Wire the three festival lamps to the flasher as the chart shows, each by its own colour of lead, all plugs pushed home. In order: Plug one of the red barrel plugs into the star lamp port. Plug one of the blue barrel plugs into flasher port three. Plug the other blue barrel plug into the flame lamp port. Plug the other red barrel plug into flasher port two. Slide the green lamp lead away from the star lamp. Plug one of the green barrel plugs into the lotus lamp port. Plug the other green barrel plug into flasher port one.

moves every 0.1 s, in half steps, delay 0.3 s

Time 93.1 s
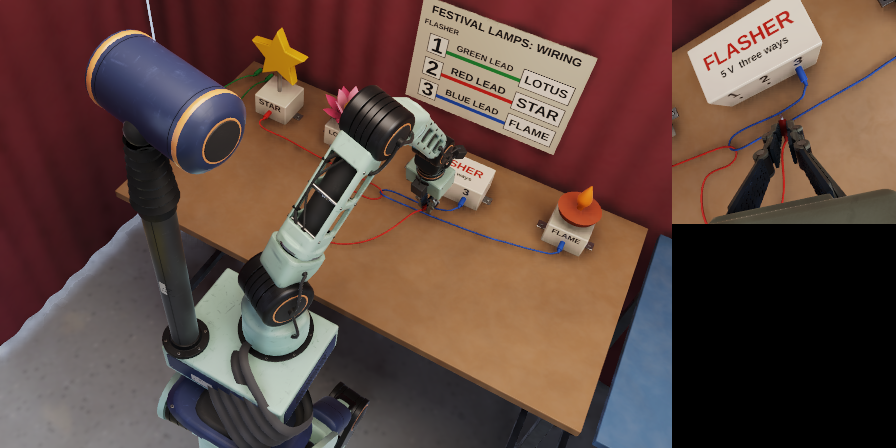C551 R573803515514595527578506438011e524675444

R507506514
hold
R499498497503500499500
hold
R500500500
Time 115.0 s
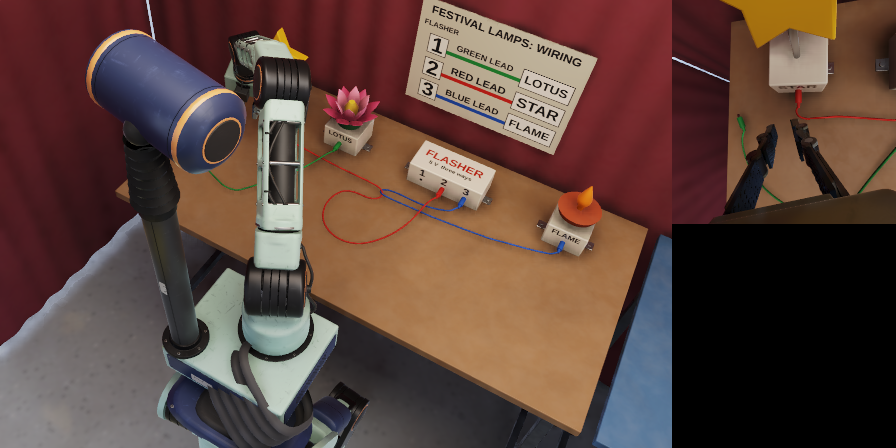C551 R456796583495594532597512478027e485691484

R440508529500492500500
R464504517502494501500
hold
R499500502
hold
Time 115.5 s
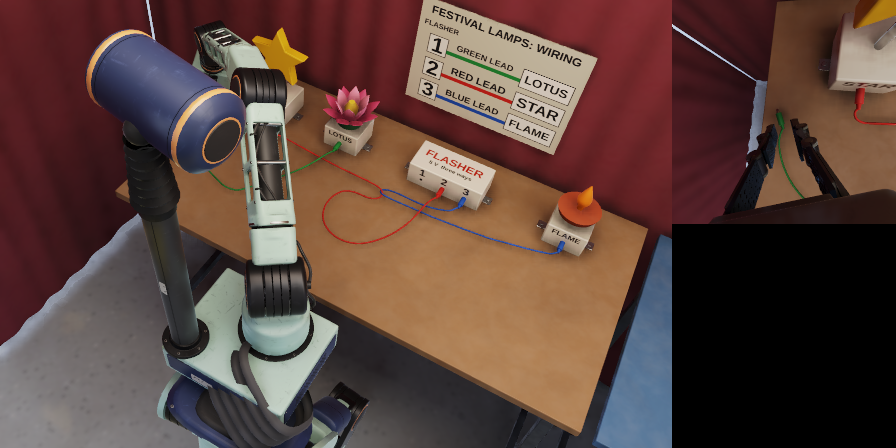C551 R435799593492595531598512487027e474705493

hold
R499524506500496500500
R496548514500494500500
R496554515500496500500
R496542514
R498528510
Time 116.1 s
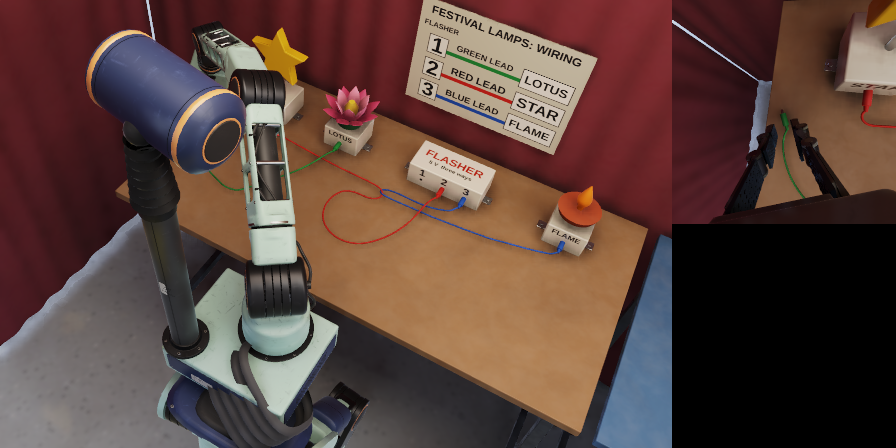C551 R434801594492594532599512489027e473707495

R498520506
R498508504
hold
hold
R499506502500498500473
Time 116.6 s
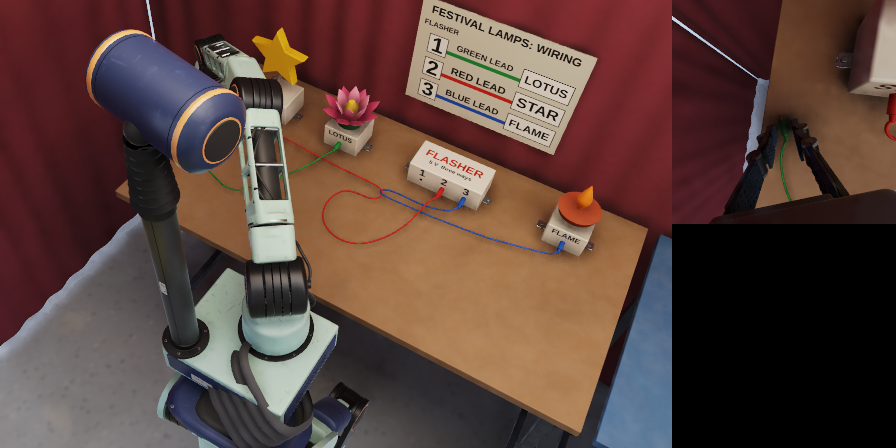C551 R434811597491595531599512491027e472715498

hold
hold
hold
hold
hold
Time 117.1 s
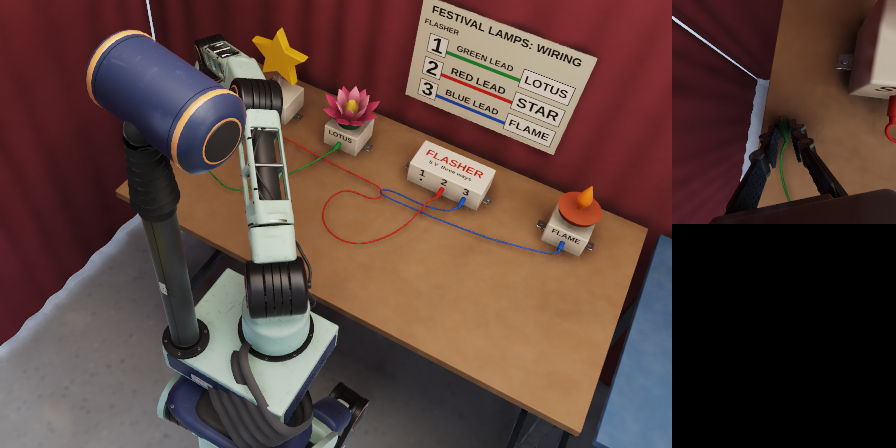C551 R434811597491595531599512491020e471715499

R502500496
R515482489500502500500
R535462478500504500500
R556446465499506502500e546432470
R572448455499508502500e554426460
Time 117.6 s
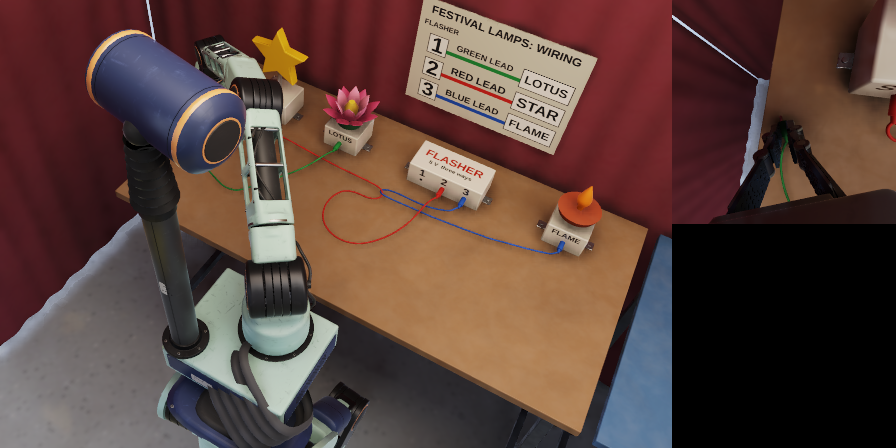C551 R434811596491595531599512491011e472715498

R583460449498508499500
R586476447496508498500
R591488445497508497500
R592498444497508497500
R589502445499508497500
